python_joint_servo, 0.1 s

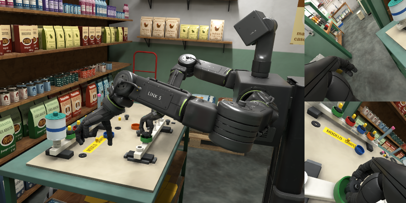R joints 103 21 -118 111 60 -80 122, 500 -64 104, -1 1 -100, 91 -42 -2, 19, tips 12 24 104, 20 54 105, 4 57 104, -9 36 47, -18 35 43. L joints 126 77 -116 104 76 -68 41, 529 409 265, 0 0 -100, -98 -21 0, 69, tips 13 2 105, 20 -80 105, 5 -80 105, -8 -33 55, -18 -33 50. Torso joints 756. Base. Camera 207 1061 598, 23 -93 -28, -97 -25 5
right.servo_j([1.800, 0.369, -2.067, 1.943, 1.039, -1.398, 2.133])
right.gripper.move(0.019)
right.move_thumb(0.012, 0.024, 0.104)
right.move_index(0.020, 0.054, 0.105)
right.move_middle(0.004, 0.057, 0.104)
right.move_ring(-0.009, 0.036, 0.047)
right.move_little(-0.018, 0.035, 0.043)
left.servo_j([2.193, 1.336, -2.022, 1.814, 1.328, -1.181, 0.724])
left.gripper.move(0.069)
left.move_thumb(0.013, 0.002, 0.105)
left.move_index(0.020, -0.080, 0.105)
left.move_middle(0.005, -0.080, 0.105)
left.move_ring(-0.008, -0.033, 0.055)
left.move_little(-0.018, -0.033, 0.050)
torso.move(0.756)
base.move(0.000, 0.000, 0.000)

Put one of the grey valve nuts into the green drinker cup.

right.servo_j([1.932, 0.155, -2.226, 1.786, 1.379, -1.409, 2.470])
right.gripper.move(0.004)
right.move_thumb(0.015, 0.045, 0.097)
right.move_index(0.018, 0.045, 0.102)
right.move_middle(0.004, 0.045, 0.101)
right.move_little(-0.018, 0.034, 0.043)
left.servo_j([2.195, 1.333, -2.020, 1.811, 1.332, -1.183, 0.722])
left.move_thumb(0.013, 0.001, 0.105)
left.move_ring(-0.008, -0.034, 0.055)
torso.move(0.755)
